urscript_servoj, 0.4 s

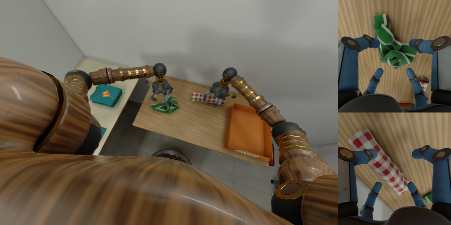R joints 41 53 -89 85 52 -88 -64, 699 -181 938, 0 0 -100, -32 95 0, 115, tips 0 -67 179, 67 0 179, 0 67 179, -67 0 179. L joints 58 63 -108 109 58 -84 -77, 574 228 968, 0 0 -100, 71 71 0, 100, tips 0 59 179, 60 0 179, 0 -60 179, -60 0 179. Torso joints 558. Base. Camera 96 18 1780, 40 13 -91, 30 -95 0
servoj([0.7199, 0.9180, -1.5524, 1.4845, 0.9162, -1.5282, -1.1201]) # right
rq_move(105) # right
set_thumb([0.000, -0.067, 0.179]) # right
set_index([0.067, 0.000, 0.179]) # right
set_middle([0.000, 0.067, 0.179]) # right
set_ring([-0.067, 0.000, 0.179]) # right
servoj([1.0141, 1.0995, -1.8893, 1.9107, 1.0173, -1.4584, -1.3504]) # left
rq_move(125) # left
set_thumb([0.000, 0.059, 0.179]) # left
set_index([0.060, 0.000, 0.179]) # left
set_middle([0.000, -0.060, 0.179]) # left
set_ring([-0.060, 0.000, 0.179]) # left
set_torso([0.558])
set_base([0.000, 0.000, 0.0000])

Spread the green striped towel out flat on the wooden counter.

servoj([0.7182, 0.8602, -1.5828, 1.6824, 0.8570, -1.6286, -0.8377]) # right
set_thumb([0.000, -0.068, 0.179]) # right
set_middle([0.000, 0.067, 0.178]) # right
set_ring([-0.068, -0.001, 0.179]) # right
servoj([1.0133, 1.0996, -1.8887, 1.9099, 1.0179, -1.4587, -1.3507]) # left
set_thumb([0.000, 0.060, 0.179]) # left
set_base([0.000, 0.000, 0.0003])
